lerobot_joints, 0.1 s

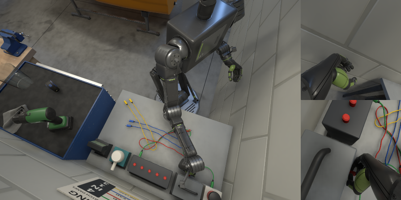R joints 27 15 19 79 1 -103 143, 506 -443 29, 63 7 -77, -74 -25 -63, 2, tips 17 34 106, 19 57 109, 7 45 63, -11 43 55, -22 42 51. L joints -55 14 -2 137 -9 -20 100, 275 185 80, 61 -66 -45, -66 -73 19, 27, tips 15 -26 124, 21 -68 126, 4 -68 126, -12 -68 122, -28 -71 109. Torso joints 474. Base. Camera 345 -519 954, -34 19 -92, 62 78 -7
{"right_j1.pos": 26.8, "right_j2.pos": 15.1, "right_j3.pos": 18.7, "right_j4.pos": 78.6, "right_j5.pos": 0.6, "right_j6.pos": -103.4, "right_j7.pos": 142.9, "right_grip.pos": 2, "right_thumb_x.pos": 16.5, "right_thumb_y.pos": 34.4, "right_thumb_z.pos": 106.1, "right_index_x.pos": 18.7, "right_index_y.pos": 57.2, "right_index_z.pos": 108.5, "right_middle_x.pos": 6.6, "right_middle_y.pos": 44.8, "right_middle_z.pos": 62.7, "right_ring_x.pos": -10.6, "right_ring_y.pos": 43.1, "right_ring_z.pos": 55.5, "right_little_x.pos": -21.9, "right_little_y.pos": 41.9, "right_little_z.pos": 50.8, "left_j1.pos": -54.7, "left_j2.pos": 13.8, "left_j3.pos": -1.9, "left_j4.pos": 136.9, "left_j5.pos": -9.1, "left_j6.pos": -20.0, "left_j7.pos": 99.7, "left_grip.pos": 28, "left_thumb_x.pos": 15.0, "left_thumb_y.pos": -26.0, "left_thumb_z.pos": 124.3, "left_index_x.pos": 21.0, "left_index_y.pos": -67.8, "left_index_z.pos": 125.6, "left_middle_x.pos": 4.1, "left_middle_y.pos": -67.8, "left_middle_z.pos": 125.6, "left_ring_x.pos": -12.4, "left_ring_y.pos": -68.2, "left_ring_z.pos": 121.7, "left_little_x.pos": -27.6, "left_little_y.pos": -70.6, "left_little_z.pos": 109.2, "t1.pos": 474.2, "forward.pos": 0.0, "left.pos": 0.0, "turn_left.pos": 0.0}

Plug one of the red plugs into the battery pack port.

{"right_j1.pos": 27.4, "right_j2.pos": 15.4, "right_j3.pos": 18.7, "right_j4.pos": 77.6, "right_j5.pos": 0.6, "right_j6.pos": -103.0, "right_j7.pos": 142.8, "right_grip.pos": 0, "right_thumb_x.pos": 19.0, "right_thumb_y.pos": 47.4, "right_thumb_z.pos": 100.1, "right_index_x.pos": 21.2, "right_index_y.pos": 44.2, "right_index_z.pos": 100.5, "right_middle_x.pos": 6.6, "right_middle_y.pos": 44.8, "right_middle_z.pos": 62.8, "right_ring_x.pos": -9.9, "right_ring_y.pos": 42.6, "right_ring_z.pos": 55.7, "right_little_x.pos": -21.3, "right_little_y.pos": 41.9, "right_little_z.pos": 51.1, "left_j1.pos": -54.7, "left_j2.pos": 13.8, "left_j3.pos": -1.9, "left_j4.pos": 136.9, "left_j5.pos": -9.1, "left_j6.pos": -20.0, "left_j7.pos": 99.7, "left_grip.pos": 28, "left_thumb_x.pos": 15.1, "left_thumb_y.pos": -25.7, "left_thumb_z.pos": 124.4, "left_index_x.pos": 20.9, "left_index_y.pos": -68.6, "left_index_z.pos": 125.4, "left_middle_x.pos": 4.1, "left_middle_y.pos": -67.2, "left_middle_z.pos": 125.1, "left_ring_x.pos": -12.5, "left_ring_y.pos": -68.2, "left_ring_z.pos": 121.7, "left_little_x.pos": -27.4, "left_little_y.pos": -70.0, "left_little_z.pos": 109.2, "t1.pos": 474.2, "forward.pos": 0.0, "left.pos": 0.0, "turn_left.pos": 0.0}
